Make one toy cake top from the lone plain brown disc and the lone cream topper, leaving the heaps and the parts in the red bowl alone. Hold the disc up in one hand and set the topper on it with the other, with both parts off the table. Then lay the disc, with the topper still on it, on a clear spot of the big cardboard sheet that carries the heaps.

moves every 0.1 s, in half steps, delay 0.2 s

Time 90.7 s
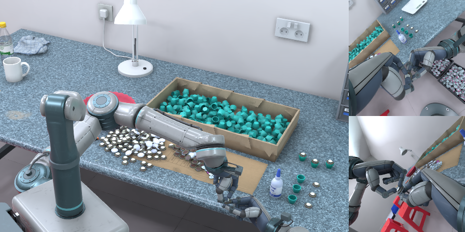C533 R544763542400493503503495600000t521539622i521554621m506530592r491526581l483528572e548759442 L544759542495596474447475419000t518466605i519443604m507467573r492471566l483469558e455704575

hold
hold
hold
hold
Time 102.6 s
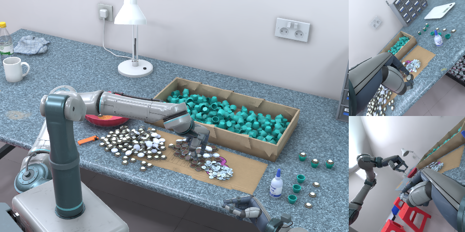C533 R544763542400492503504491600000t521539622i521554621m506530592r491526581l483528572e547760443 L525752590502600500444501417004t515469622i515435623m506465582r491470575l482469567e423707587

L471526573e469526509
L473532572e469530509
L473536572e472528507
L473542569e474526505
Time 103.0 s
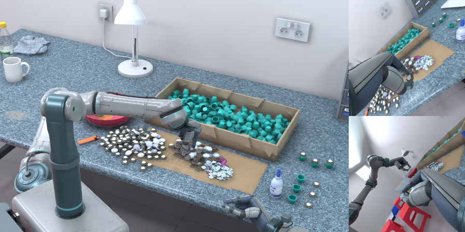C533 R544763542400492503504491600000t521539622i521554621m506530592r491526581l483528572e547760443 L519757606502600500453501412004t515469622i515435623m506465582r491470575l482469567e418710589

L474550564e478526505
L479556557500500500500e485526504
L480564552e488530504
L484568541
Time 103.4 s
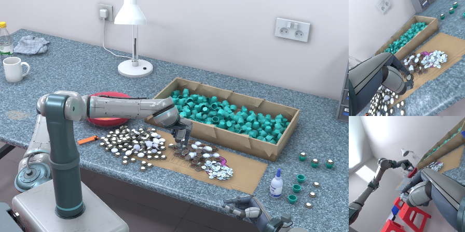C533 R544763542400492503504491600000t521539622i521554621m506530592r491526581l483528572e547760443 L513766621502600500453501412004t515469622i515435623m506465582r491470575l482469567e412716590

L489568529
L494560518
L497550510
L498534504
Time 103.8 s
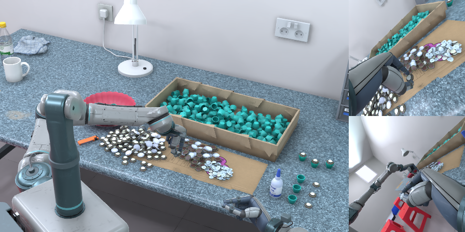C533 R544763542400492503504491600000t521539622i521554621m506530592r491526581l483528572e547760443 L509781630502600500453501412004t515469622i515435623m506465582r491470575l482469567e411722591

L498524501
L500512500
hold
hold
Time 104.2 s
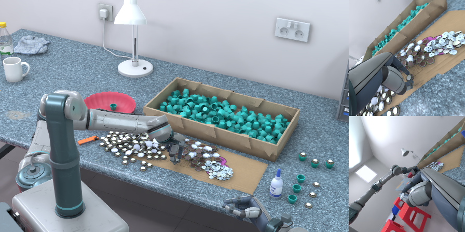C533 R544763542400492503504491600000t521539622i521554621m506530592r491526581l483528572e547760443 L508789631502600500453501412004t515469622i515435623m506465582r491470575l482469567e411725591

L500500500
L500506500
L500512500
L500516500
L500514500
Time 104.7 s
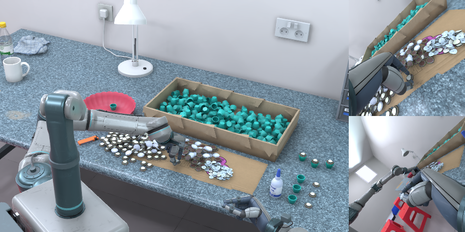C533 R544763542400492503504491600000t521539622i521554621m506530592r491526581l483528572e547760443 L508790631502600500453501412004t515469622i515435623m506465582r491470575l482469567e411725591

L500510500
L500506500
hold
L500502500
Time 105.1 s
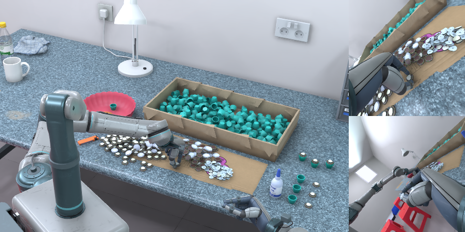C533 R544763542400492503504491600000t521539622i521554621m506530592r491526581l483528572e547760443 L508793631502600500453501412004t515469622i515435623m506465582r491470575l482469567e412726591

hold
hold
Rt494487500i500516502m498534530r497529534l497514526 Lt500499500i500502500
R502500499t494477500i500528502m498546530r496548538l490547536 L500500500t500501500i500501500r500500501l500500501
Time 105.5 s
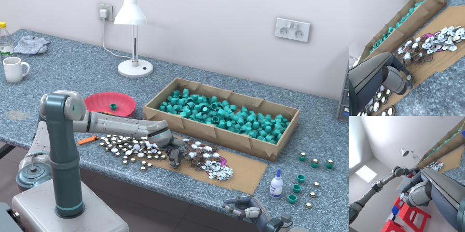C533 R544763542400492503504491600000t521539622i521554621m506530592r491526581l483528572e547760443 L508793631502600500453501412003t515469622i515435623m506465582r491470575l482469567e412726591

R503500495t495472500i500527501m499545523r497554530l491552529 Lt500502500i500498500r500499500l500500501
R505500493i500517500m500524507l493543508 Lt500505500i500496500r500500499l501500500
R507500492t500491499i500507499m500514502r500517502 Lt500509500i500492500m500500501r500500501l500500501
R507500492t500498499l499509498 L500498500t500510500i500495500m500499503l500499502
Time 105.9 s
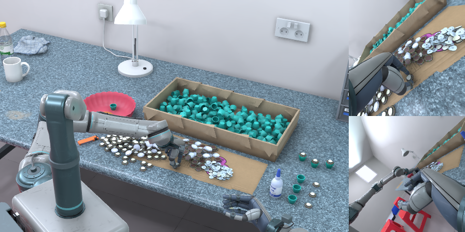C533 R545763541400492503504491600048t515515623i521581624m504575622r488575619l474573608e547760443 L508793631502600500453501412005t515470622i515434623m506465582r492469575l482469567e412726591

R507500492r500503500 L500494500t501509500i500497500r500500502
R505500493 L500484500t501503500i500499500m500499503l500499502
R505500493 L499470498t500499500r500499501l500499502
R507500492 L498456494
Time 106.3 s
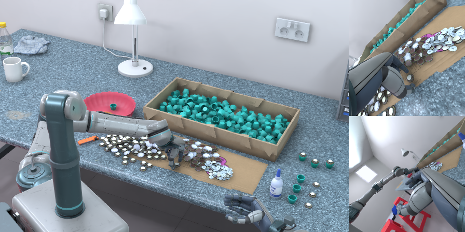C533 R546763540400492503504491600059t515510622i521585623m504584623r488585619l472586605e548760442 L508792631502600500453501412019t515480622i515428623m507464585r492469577l482468569e412726591

R507500492 L494442487
R507500492 L490430477
R507500492e499506498 L483426465e471484495
R505500493 L478426456
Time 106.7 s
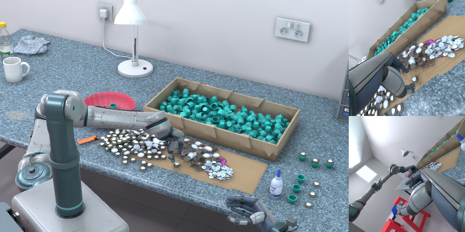C533 R548763538400492503503491600059t515510622i521585623m504585623r488586619l472586605e548759441 L508782629502600500453501412018t515478622i515428623m507464586r492468578l481467570e410722591

R503500495 L476436453
R505498493 L479450453
L484468464
R502500499 L490482477
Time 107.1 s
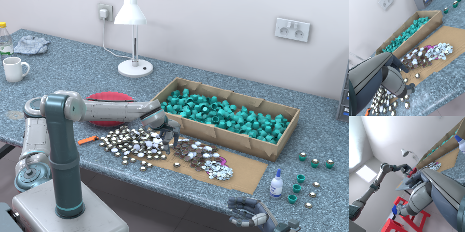C533 R549763537400492503504491600059t515510622i521585623m504585623r488586619l472586605e548760441 L503767620503600500453501412017t515478622i515428623m507464586r492468578l481467570e403719589

L495492491
hold
hold
hold
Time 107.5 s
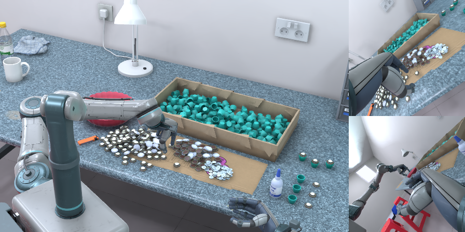C533 R549763536400492503504491600059t515510622i521585623m504585623r488586619l472586605e548760440 L501763615502600500453501412017t515478622i515428623m507464586r492468578l481467570e400717589

hold
hold
hold
hold
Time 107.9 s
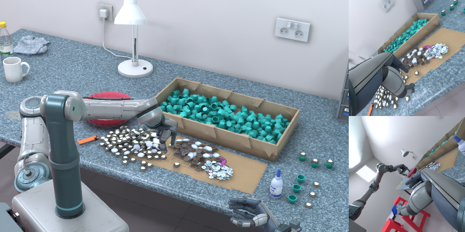C533 R549763536400492503504491600059t515510622i521585623m504585623r488586619l472586605e548760440 L501763615502600500453501412017t515478622i515428623m507464586r492468578l481467570e400717589

hold
hold
hold
hold
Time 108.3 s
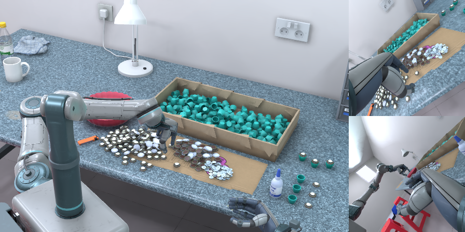C533 R549763536400492503504491600059t515510622i521585623m504585623r488586619l472586605e548760440 L501763615502600500453501412017t515478622i515428623m507464586r492468578l481467570e400717589

done
